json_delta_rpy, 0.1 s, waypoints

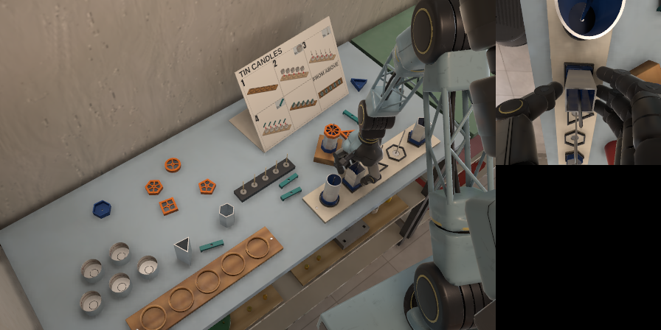R 559 -174 78, 2 0 -100, 99 17 2, 48, tips 0 -36 176, 30 35 178, 0 35 178, -30 34 178. Base. Camera -69 531 1349, 52 -27 -81, -46 -89 0

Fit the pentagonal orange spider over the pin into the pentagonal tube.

{"arm": {"position": {"x": 0.5, "y": 4.8, "z": 27.7}, "grip": 0.40, "thumb": {"thumb_x": 0.0, "thumb_y": -8.7, "thumb_z": 0.0}, "index": {"index_x": 0.0, "index_y": 8.2, "index_z": 0.0}, "middle": {"middle_x": 0.0, "middle_y": 7.6, "middle_z": 0.0}, "ring": {"ring_x": 0.0, "ring_y": 8.7, "ring_z": 0.0}}}
